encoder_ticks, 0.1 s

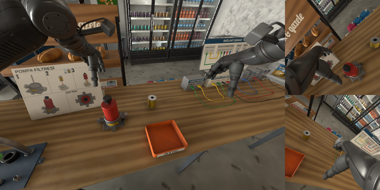R joints 120 71 -67 115 -92 98 -138, 448 -334 305, 0 1 -100, 100 0 0, 96, tips 15 -12 123, 21 106 124, 4 106 125, -13 107 122, -28 104 102. L joints 119 34 -73 98 76 -98 61, 546 118 305, -1 1 -100, -100 0 1, 96, tips 15 12 123, 21 -106 124, 4 -106 125, -13 -107 122, -28 -104 102. Torso joints 170. Base. Camera 181 -18 498, 76 -9 -65, -11 -99 1
3418,2861,1283,3352,998,3164,478,96,15,-12,123,21,106,124,4,106,125,-13,107,122,-28,104,102,3400,2438,1218,3166,2908,931,2738,96,15,12,123,21,-106,124,4,-106,125,-13,-107,122,-28,-104,102,170,0,0,2048

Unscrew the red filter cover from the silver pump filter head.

3417,2859,1282,3349,996,3163,476,96,15,-12,123,21,106,124,4,106,125,-13,107,122,-28,104,102,3399,2437,1217,3164,2907,933,2738,96,15,12,123,21,-106,124,4,-106,125,-13,-107,122,-28,-104,102,170,-1,0,2049
